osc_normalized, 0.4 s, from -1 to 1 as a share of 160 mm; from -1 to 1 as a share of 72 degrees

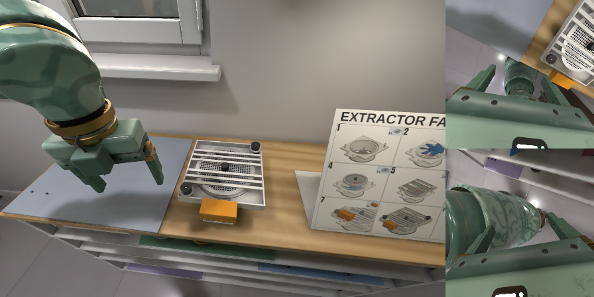R 140 -222 561, 19 52 -83, 61 -73 -31, 110. L 360 206 989, 1 -1 -100, 28 -96 1, 96. Base. Head 7 44. Camera 205 11 1247, 71 9 -70, 13 -99 0

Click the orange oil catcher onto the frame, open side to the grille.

[0.000, 0.000, 0.000, 0.000, 0.000, 0.000, -1.00, -0.059, 0.178, 0.004, 0.001, 0.004, 0.030, -0.75, 0.000, 0.000, 0.000, 0.000, 0.000]
